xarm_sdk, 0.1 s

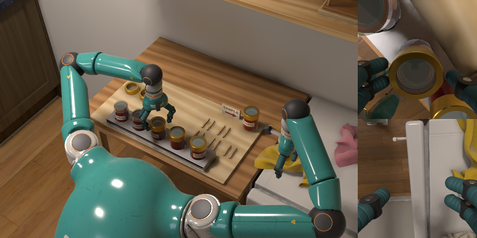R 379 -336 213, 0 0 -100, 100 0 0, 63, tips 0 -41 146, 12 40 146, -12 40 147. L 393 162 106, 1 -1 -100, 78 -63 2, 66, tips 0 42 145, 12 -41 147, -12 -40 146. Base. Camera -513 -597 1383, 55 40 -73, 56 -83 -4
right.set_servo_cartesian([378.6, -335.9, 212.6, -179.9, -0.1, 89.8])
right.set_gripper_position(426)
right.move_thumb(0.0, -40.7, 145.8)
right.move_index(11.5, 39.6, 146.4)
right.move_middle(-11.5, 39.5, 146.5)
left.set_servo_cartesian([392.9, 161.8, 105.8, 179.1, 0.1, 51.1])
left.set_gripper_position(443)
left.move_thumb(0.0, 42.1, 144.9)
left.move_index(11.5, -41.0, 146.5)
left.move_middle(-11.5, -40.4, 146.4)
base.move(0.0, 0.0, 0.0)

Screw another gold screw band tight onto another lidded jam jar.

right.set_servo_cartesian([378.7, -336.1, 212.5, -179.8, -0.1, 89.8])
right.set_gripper_position(428)
right.move_thumb(0.0, -41.0, 145.8)
right.move_index(11.5, 39.5, 146.4)
right.move_middle(-11.5, 39.9, 146.6)
left.set_servo_cartesian([393.3, 161.7, 106.2, 179.2, 0.0, 51.0])
left.set_gripper_position(434)
left.move_thumb(0.0, 39.7, 144.9)
left.move_index(11.5, -39.1, 146.5)
left.move_middle(-11.5, -38.6, 146.4)
base.move(0.1, 0.1, 0.0)
